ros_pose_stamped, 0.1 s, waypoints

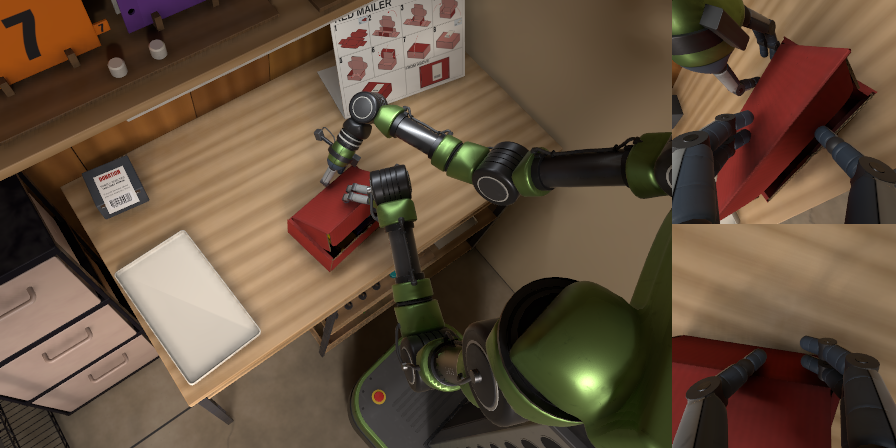R 643 -49 890, 12 9 -99, 27 -96 -5, 37, tips 0 -28 146, 12 26 147, -12 26 147. L 509 -23 960, 54 2 -84, -71 -52 -47, 68, tips 0 43 146, 12 -41 147, -12 -44 146. Base. Camera 188 493 2094, 26 -34 -90, -68 -73 8
right_pose: {position: {x: 0.6426, y: -0.0489, z: 0.8904}, orientation: {x: -0.988, y: -0.134, z: -0.066, w: 0.035}}
right_gripper: {position: 0.0369}
right_thumb: {thumb_x: 0.0000, thumb_y: -0.0282, thumb_z: 0.1458}
right_index: {index_x: 0.0115, index_y: 0.0258, index_z: 0.1468}
right_middle: {middle_x: -0.0115, middle_y: 0.0259, middle_z: 0.1468}
left_pose: {position: {x: 0.5089, y: -0.0226, z: 0.9602}, orientation: {x: -0.839, y: 0.465, z: -0.242, w: 0.145}}
left_gripper: {position: 0.0683}
left_thumb: {thumb_x: 0.0000, thumb_y: 0.0432, thumb_z: 0.1456}
left_index: {index_x: 0.0115, index_y: -0.0409, index_z: 0.1467}
left_middle: {middle_x: -0.0115, middle_y: -0.0436, middle_z: 0.1465}
base: {forward: 0.0000, left: 0.0000, turn_left: 0.000}

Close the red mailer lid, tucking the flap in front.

right_pose: {position: {x: 0.6425, y: -0.0489, z: 0.8902}, orientation: {x: -0.988, y: -0.135, z: -0.066, w: 0.034}}
right_gripper: {position: 0.0368}
right_thumb: {thumb_x: 0.0000, thumb_y: -0.0274, thumb_z: 0.1450}
right_index: {index_x: 0.0115, index_y: 0.0261, index_z: 0.1470}
right_middle: {middle_x: -0.0115, middle_y: 0.0260, middle_z: 0.1467}
left_pose: {position: {x: 0.4977, y: -0.0231, z: 0.9415}, orientation: {x: -0.840, y: 0.463, z: -0.242, w: 0.146}}
left_gripper: {position: 0.0664}
left_thumb: {thumb_x: 0.0000, thumb_y: 0.0423, thumb_z: 0.1450}
left_index: {index_x: 0.0115, index_y: -0.0399, index_z: 0.1467}
left_middle: {middle_x: -0.0115, middle_y: -0.0416, middle_z: 0.1467}
base: {forward: 0.0001, left: 0.0000, turn_left: 0.000}
